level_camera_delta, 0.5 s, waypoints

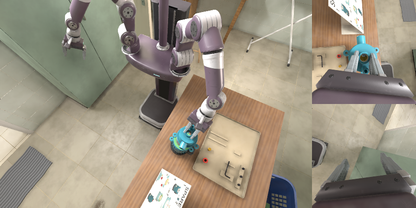R -537 650 680, -41 90 -13, -90 -42 -10, 94. L 146 691 182, -35 87 -36, -71 1 71, 33. Base. Camera 1004, -3 89 45, 100 3 0

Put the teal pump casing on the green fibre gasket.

R500500500500500500500 L488539496500499500490 B500500500
